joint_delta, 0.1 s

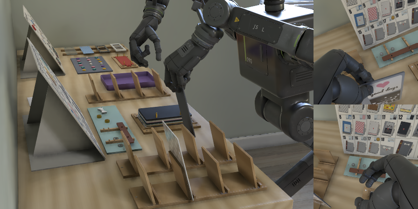R joints 143 29 -119 111 -73 38 -81, 466 31 213, -21 64 -74, 95 -5 -32, 26, tips 15 26 125, 23 67 125, 6 67 126, -10 40 66, -21 39 60. L joints 121 70 -91 120 95 -74 62, 444 228 186, -16 -34 -93, -98 -2 18, 0, tips 14 -42 124, 23 -52 126, 6 -53 124, -10 -40 61, -21 -40 55. Torso joints 191. Base. Camera 825 1296 531, -27 -90 -33, -96 29 0

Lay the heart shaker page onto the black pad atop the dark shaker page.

R502500502500501502500499t500500500i500499500m500500500r500500500l500500500 L510380485482504501607500t506462478i496520490m498516490r500500497l500500499 T499 B500500500
